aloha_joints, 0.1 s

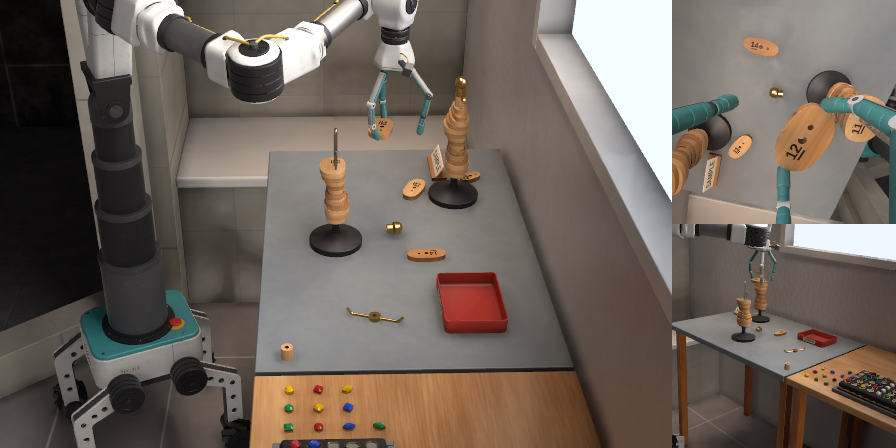R joints 75 70 -69 105 86 -98 -109, 529 -445 294, 0 0 -100, -80 60 0, 95, tips 0 -60 200, 44 24 199, -44 25 199. Torso joints 481. Base. Camera -366 -2156 1285, 34 77 -54, 91 -41 0
[1.314, 1.221, -1.206, 1.833, 1.509, -1.710, -1.901, 0.54, 0.000, -0.060, 0.200, 0.044, 0.024, 0.199, -0.044, 0.025, 0.199, 0.481, 0.000, 0.000, 0.000]

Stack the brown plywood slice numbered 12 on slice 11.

[1.338, 1.316, -1.160, 1.998, 1.599, -1.768, -1.984, 0.45, 0.000, -0.060, 0.200, 0.020, 0.022, 0.196, -0.020, 0.022, 0.196, 0.481, 0.000, 0.000, 0.000]
